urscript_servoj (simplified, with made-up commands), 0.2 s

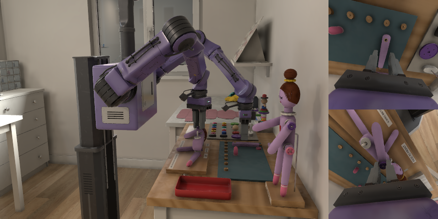R joints 129 7 64 113 -38 -70 47, 336 45 126, 0 1 -100, -87 50 0, 20. L joints 130 9 23 93 -20 -53 48, 529 150 56, 0 0 -100, 0 100 0, 32. Torso joints 679. Base. Camera 451 -1228 438, -20 96 -19, 98 20 -2
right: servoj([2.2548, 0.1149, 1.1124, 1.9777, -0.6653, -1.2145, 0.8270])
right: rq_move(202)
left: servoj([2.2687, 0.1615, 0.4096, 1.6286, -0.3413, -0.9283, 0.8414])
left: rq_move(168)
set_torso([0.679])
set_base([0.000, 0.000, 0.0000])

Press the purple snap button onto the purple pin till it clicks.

right: servoj([2.2404, 0.1068, 1.0976, 1.9763, -0.6863, -1.1962, 0.8237])
right: rq_move(255)
left: servoj([2.2644, 0.1620, 0.4106, 1.6209, -0.3383, -0.9343, 0.8395])
set_base([0.000, 0.000, 0.0003])
